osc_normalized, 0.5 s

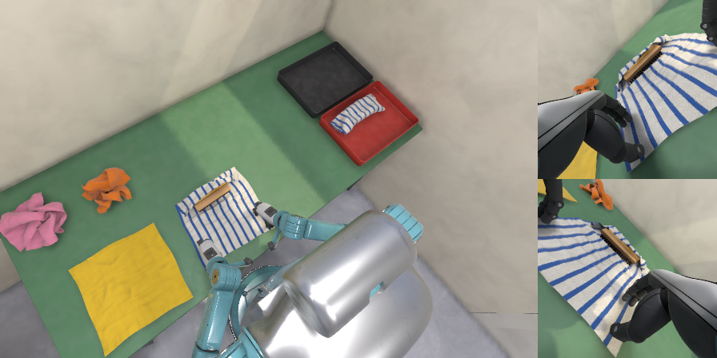R 332 -97 833, 1 0 -100, 100 0 1, 44, tips 15 17 124, 21 76 126, 4 77 125. L 341 127 832, 3 0 -100, -100 0 -3, 44, tips 15 -18 124, 21 -76 125, 4 -77 125. Base. Camera 163 191 1939, 23 -34 -91, -62 -77 13

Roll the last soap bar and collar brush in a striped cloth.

[-0.020, 0.032, -0.116, 0.012, 0.006, -0.001, 0.08, 0.000, 0.000, 0.000, 0.000, 0.000, 0.000, 0.000, 0.000, 0.000, 0.020, 0.035, -0.120, 0.000, 0.000, 0.000, 0.09, 0.000, 0.000, 0.000, 0.000, 0.000, 0.000, 0.000, 0.000, 0.000, 0.000, 0.000, 0.000]
